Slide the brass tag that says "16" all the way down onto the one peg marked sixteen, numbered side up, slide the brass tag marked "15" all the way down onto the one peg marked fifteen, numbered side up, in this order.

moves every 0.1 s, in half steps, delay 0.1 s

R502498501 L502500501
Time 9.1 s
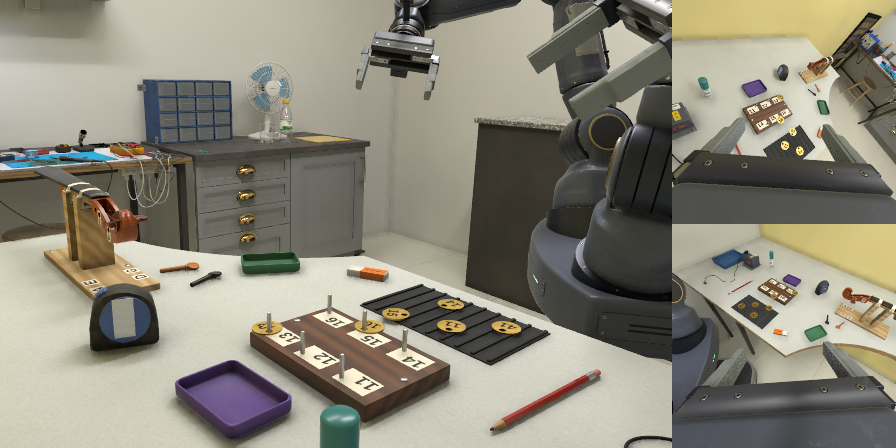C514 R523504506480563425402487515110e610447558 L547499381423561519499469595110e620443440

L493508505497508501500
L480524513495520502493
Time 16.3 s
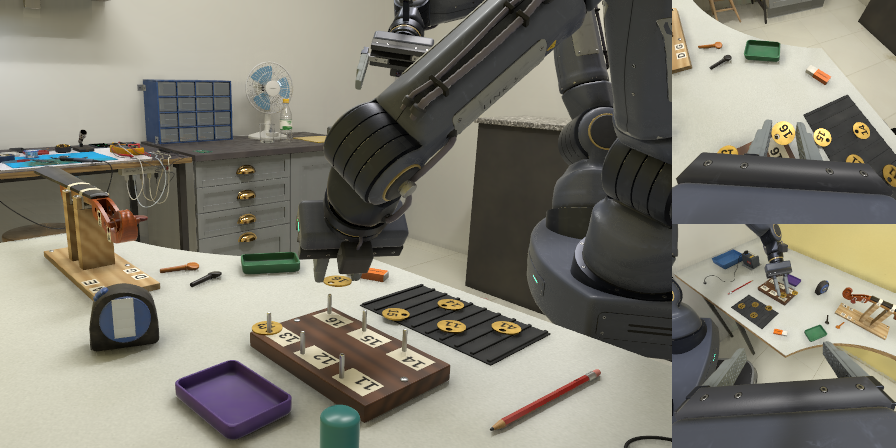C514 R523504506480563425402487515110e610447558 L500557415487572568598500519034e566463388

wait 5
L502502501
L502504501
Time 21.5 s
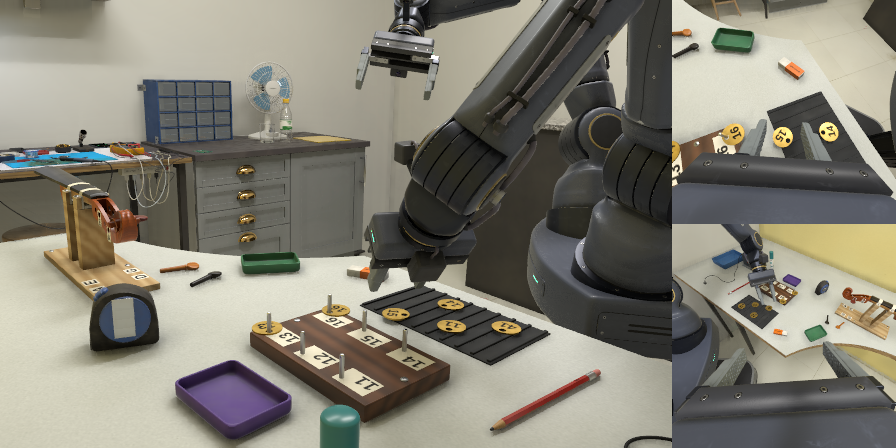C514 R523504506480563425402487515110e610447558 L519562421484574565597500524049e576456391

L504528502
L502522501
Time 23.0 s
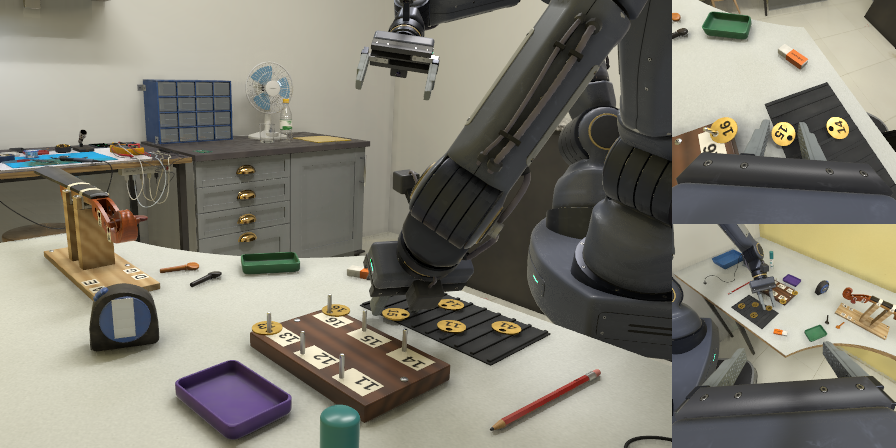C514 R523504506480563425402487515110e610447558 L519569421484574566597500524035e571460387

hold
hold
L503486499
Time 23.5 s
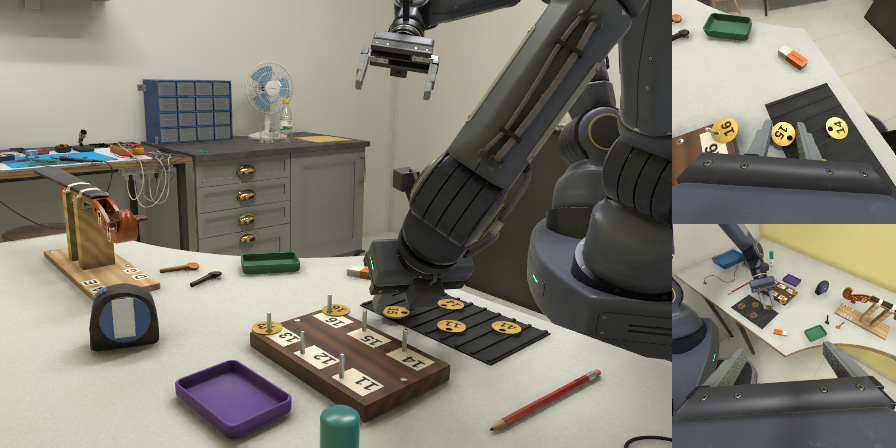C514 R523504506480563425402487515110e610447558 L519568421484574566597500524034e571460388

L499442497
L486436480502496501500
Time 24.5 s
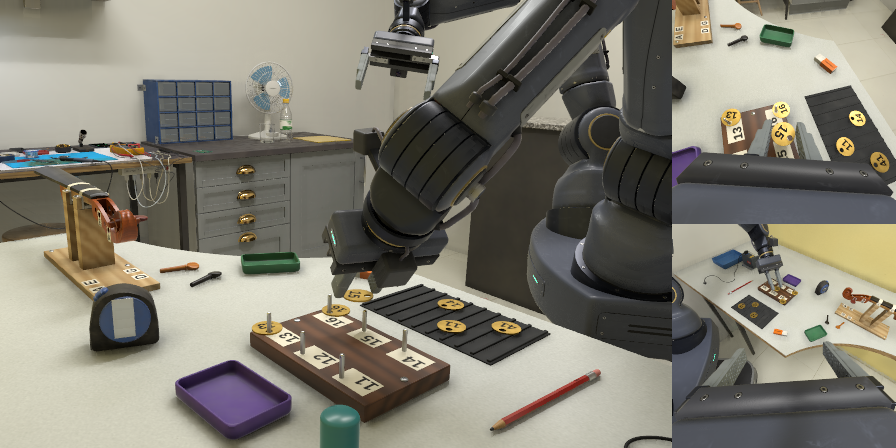C514 R523504506480563425402487515110e610447558 L506557403476574564594500535034e573459387

hold
hold
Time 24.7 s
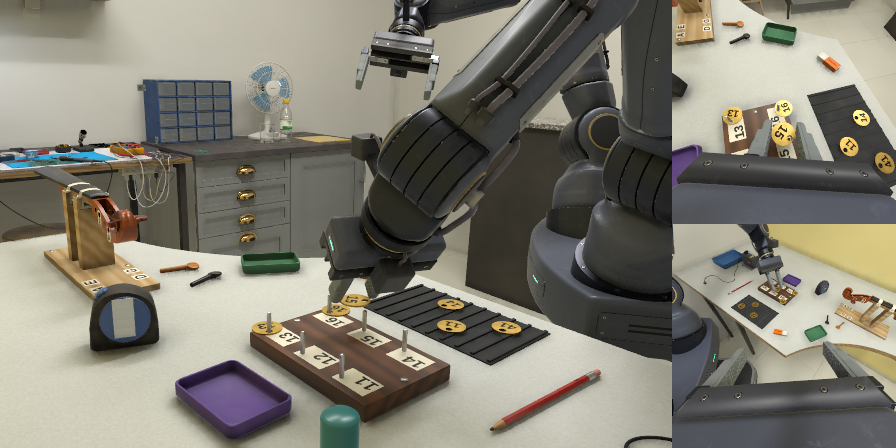C514 R523504506480563425402487515110e610447558 L505558402476574563593500536034e572460386

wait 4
L502500501
L502504501
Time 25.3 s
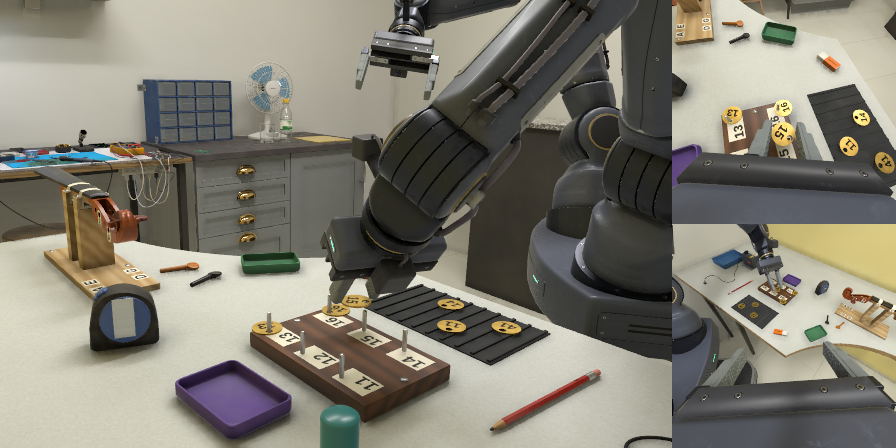C514 R523504506480563425402487515110e610447558 L505558402476574563593500536034e572460386

L502506501
L502508501
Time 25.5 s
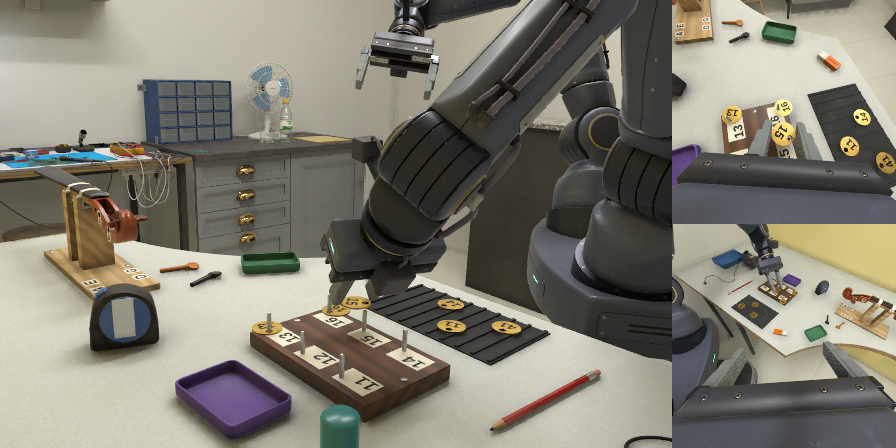C514 R523504506480563425402487515110e610447558 L505558402476574563593500536034e572460386

L502510501
L502512501
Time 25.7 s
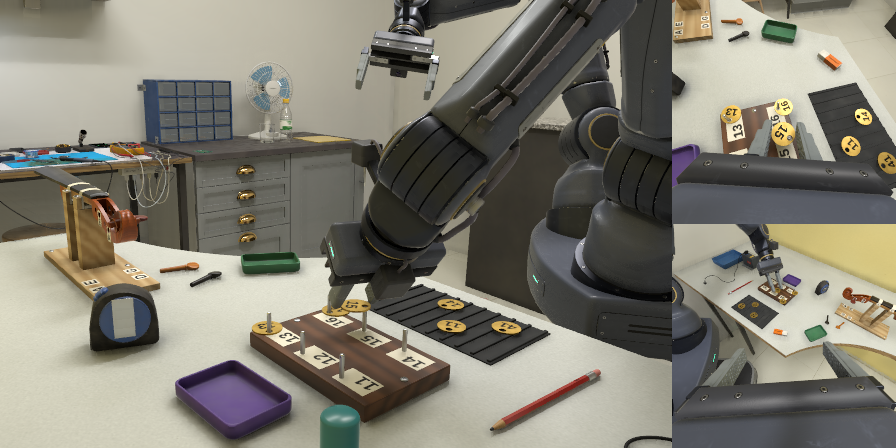C514 R523504506480563425402487515110e610447558 L505559402476574563593500536034e571461386

L502516501
L503518499
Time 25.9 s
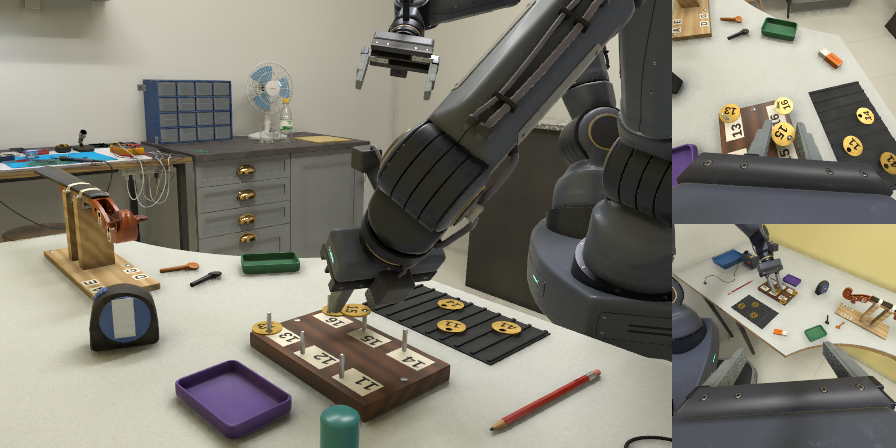C514 R523504506480563425402487515110e610447558 L505561402476574563593500536034e571461386

L503520499
L502520501
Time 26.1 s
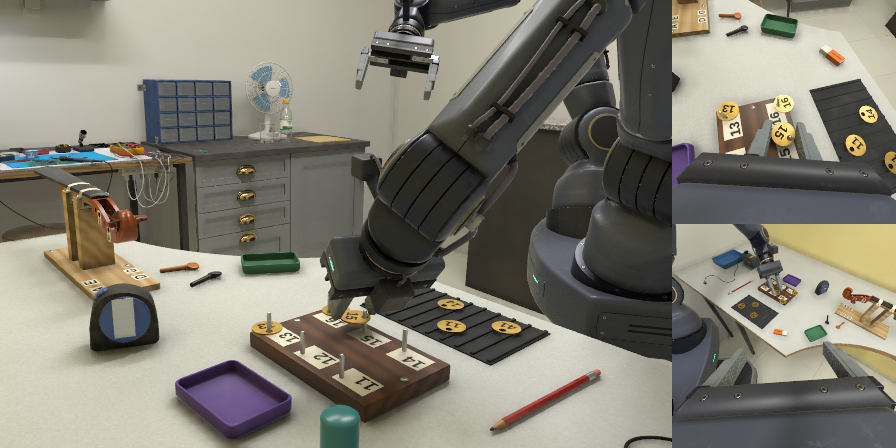C514 R523504506480563425402487515110e610447558 L505563402476574563593500536034e570462385

L501514503
L502510501
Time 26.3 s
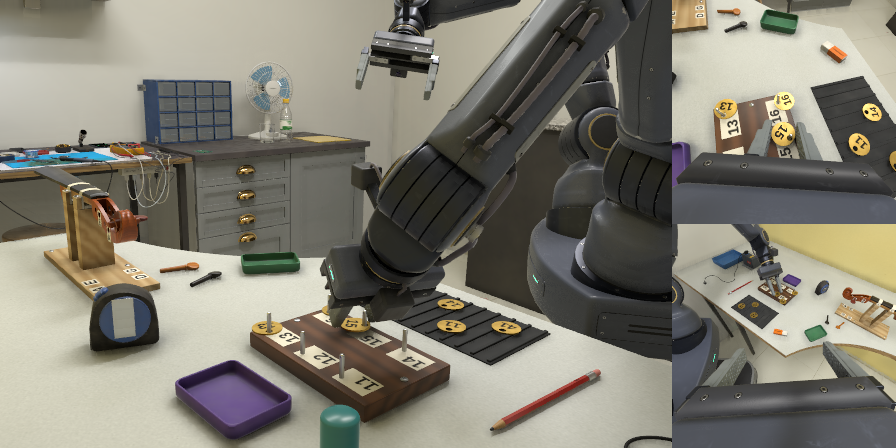C514 R523504506480563425402487515110e610447558 L505565402476574563593500536034e569464384

hold
hold
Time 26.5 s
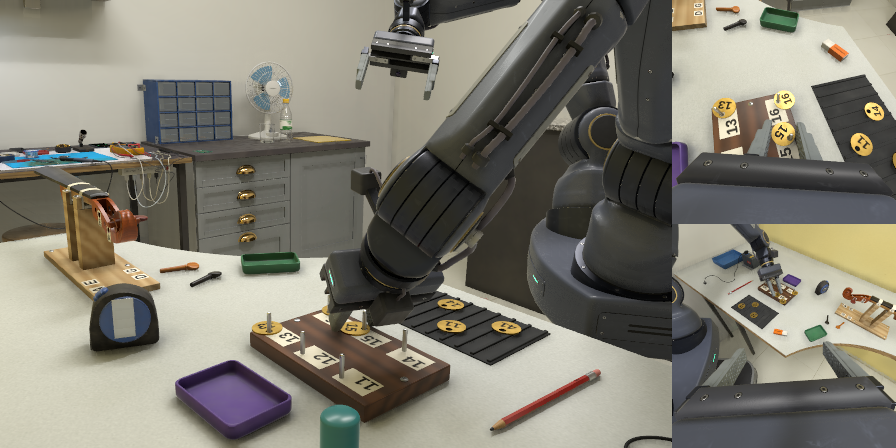C514 R523504506480563425402487515110e610447558 L505566402476574563593500536034e568464384

hold
L502500501500500500515
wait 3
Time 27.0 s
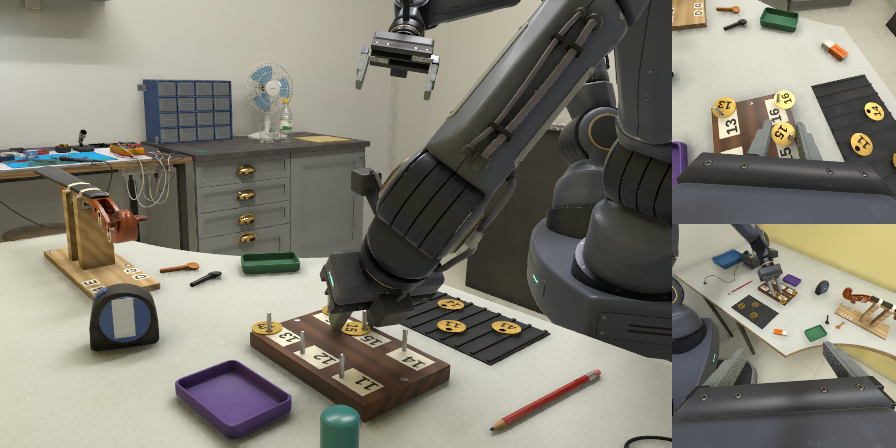C514 R523504506480563425402487515110e610447558 L505566402476573563593500536034e568464384

hold
hold
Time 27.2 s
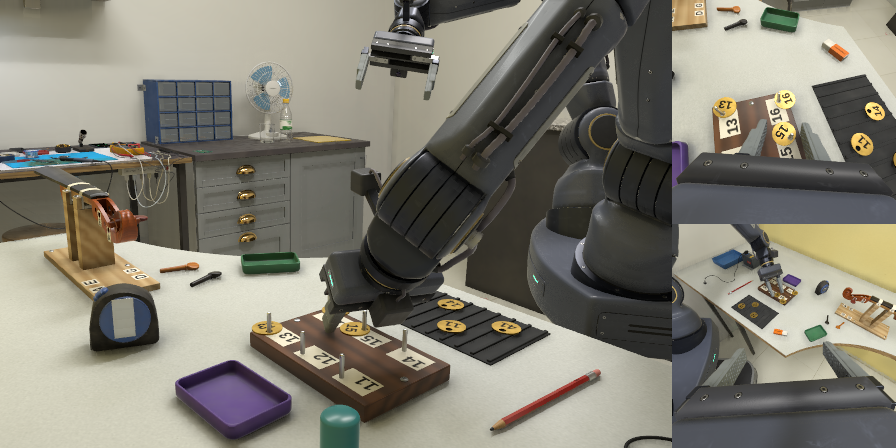C514 R523504506480563425402487515110e610447558 L505566402476573563593500536049e568464384

L504490502
L504474502
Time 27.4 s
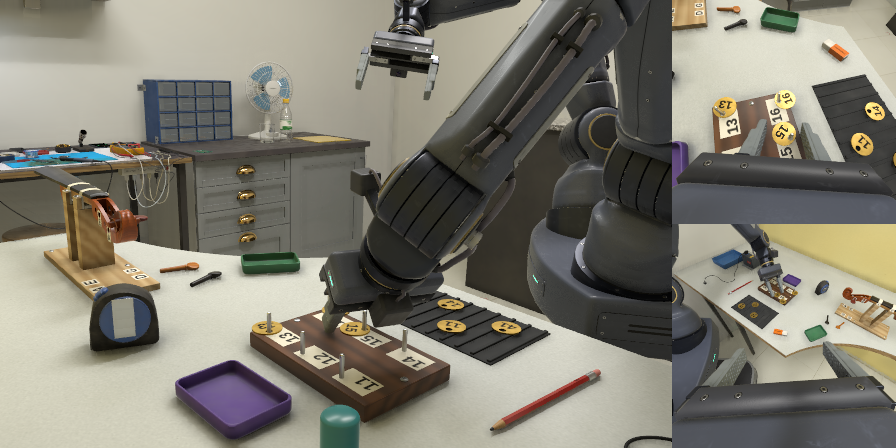C514 R523504506480563425402487515110e610447558 L505566402476573563593500536049e568464384

L502452501
L503434499
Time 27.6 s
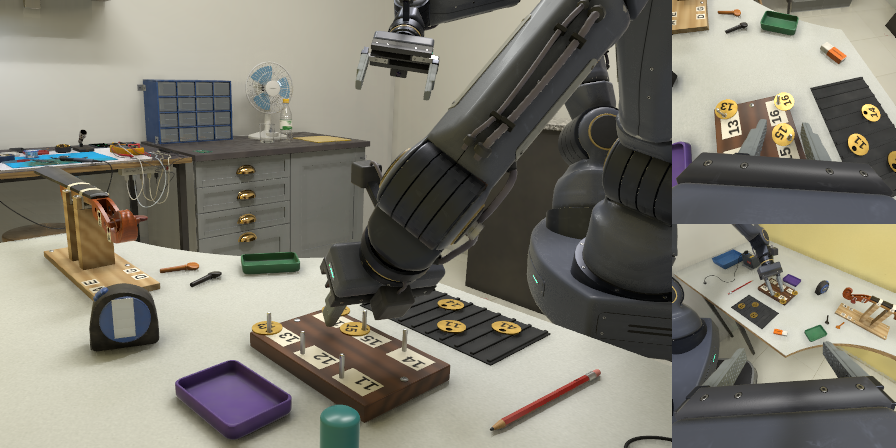C514 R523504506480563425402487515110e610447558 L505563402476574563593500536049e569463384

L506424487
L513416469
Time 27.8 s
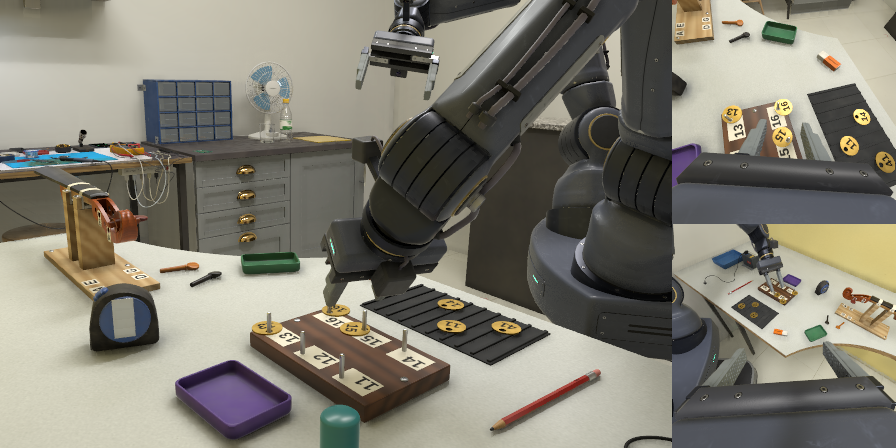C514 R523504506480563425402487515110e610447558 L505556402476574563593500536049e572460386

L519422458
L519432452
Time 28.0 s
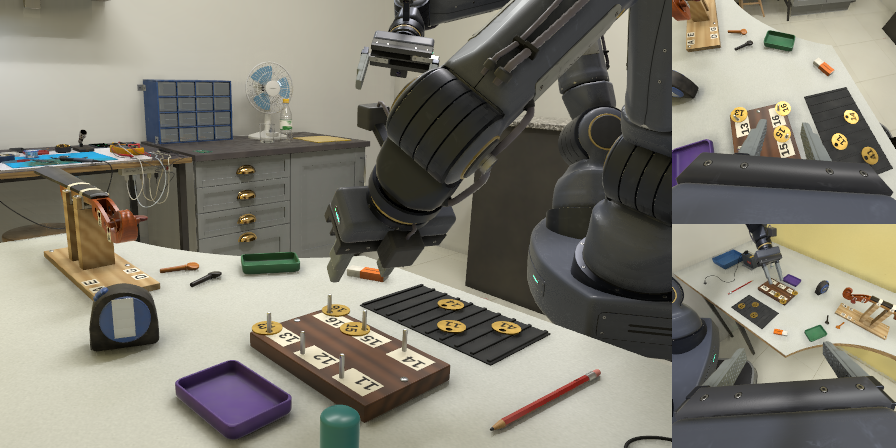C514 R523504506480563425402487515110e610447558 L507548398476574563593500536049e576457389

L519450458
L514464467
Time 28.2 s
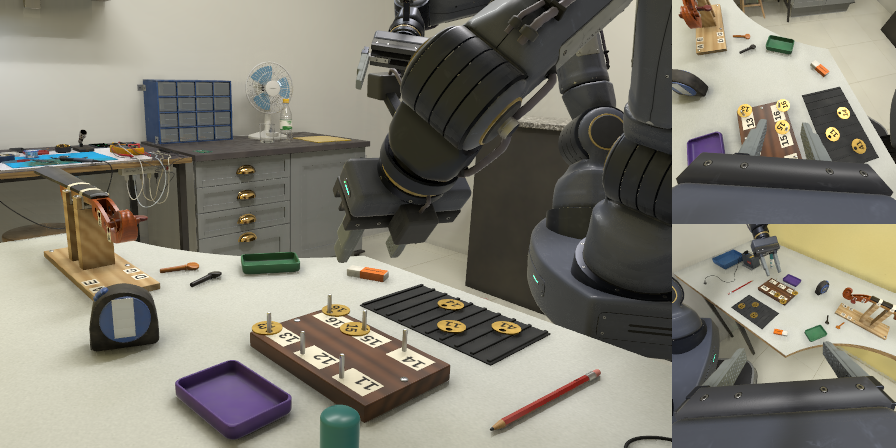C514 R523504506480563425402487515110e610447558 L509542393476574563593500536049e579455390

L511476478
L506488492
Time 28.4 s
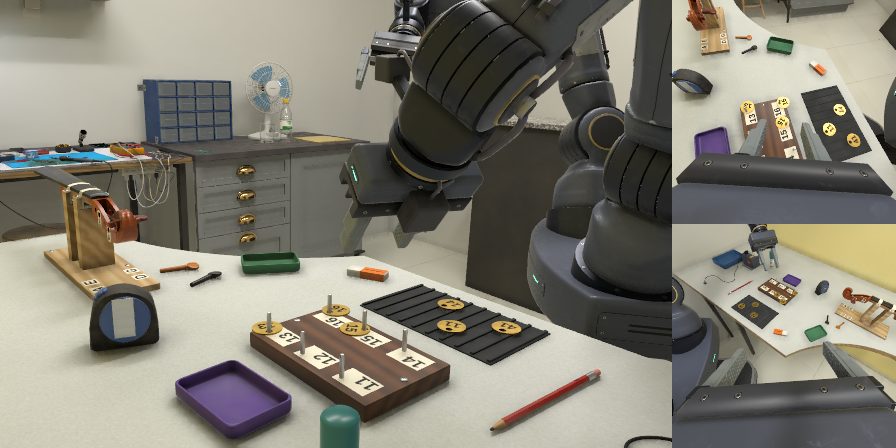C514 R523504506480563425402487515110e610447558 L510538390476574563593500536049e580455390

hold
hold
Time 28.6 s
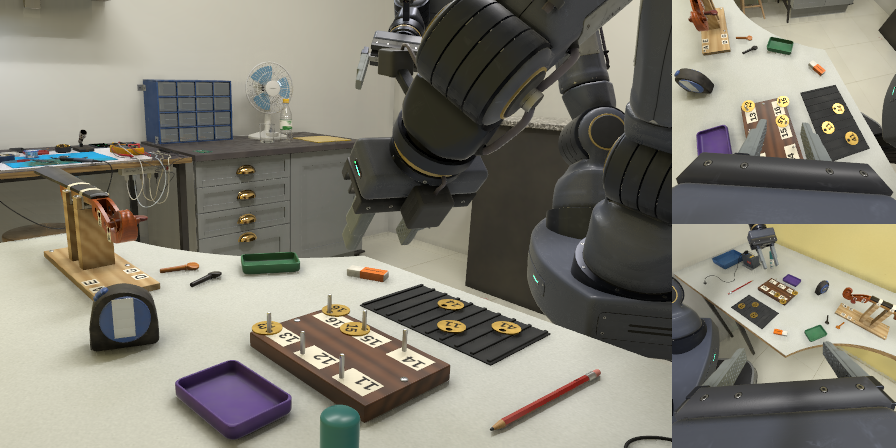C514 R523504506480563425402487515110e610447558 L510538389476574563593500536049e581455390

hold
hold
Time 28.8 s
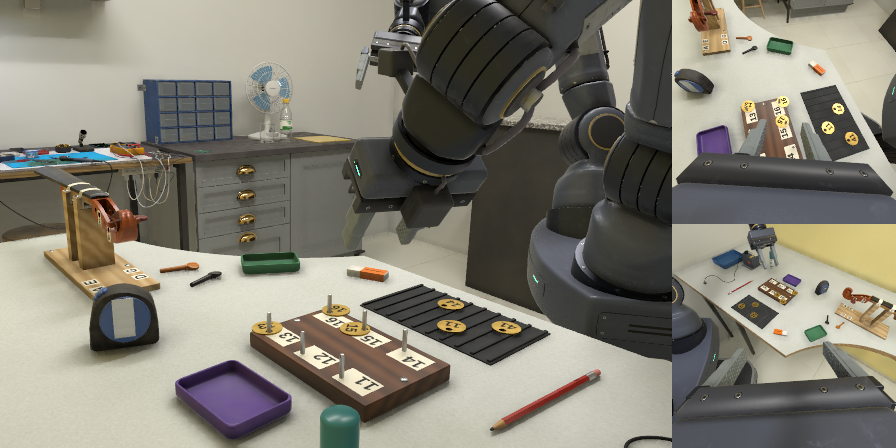C514 R523504506480563425402487515110e610447558 L510538389476574563593500536049e581455390

hold
hold
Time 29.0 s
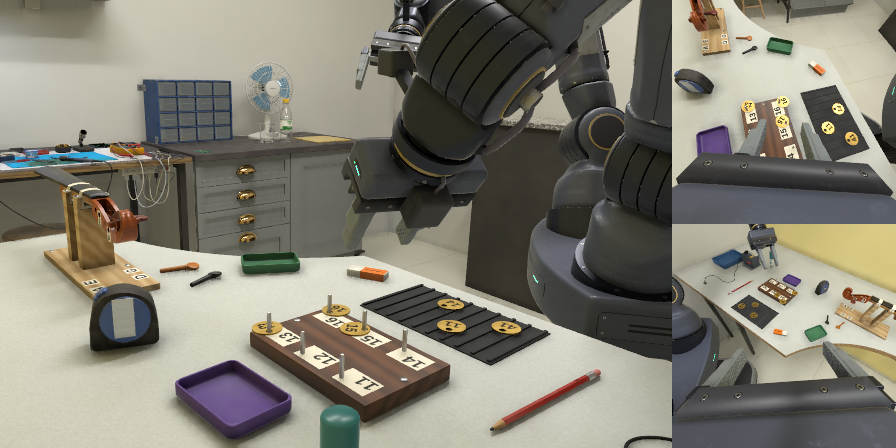C514 R523504506480563425402487515110e610447558 L510538389476574563593500536049e581455390

hold
hold
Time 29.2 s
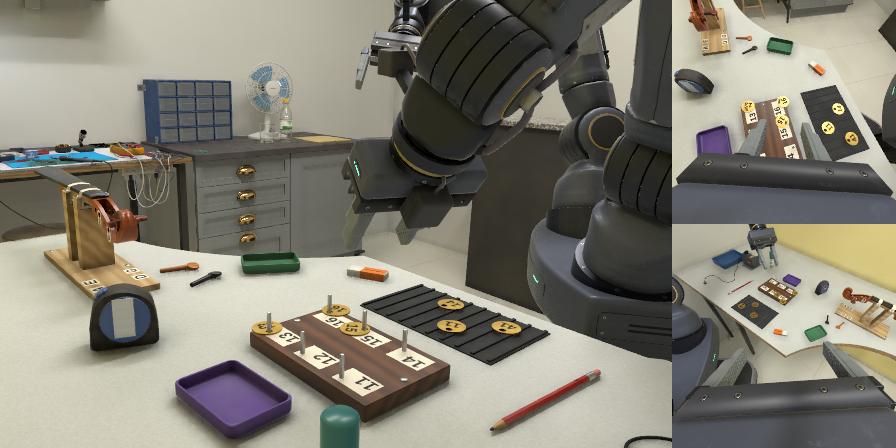C514 R523504506480563425402487515110e610447558 L510538389476574563593500536049e581455390

done
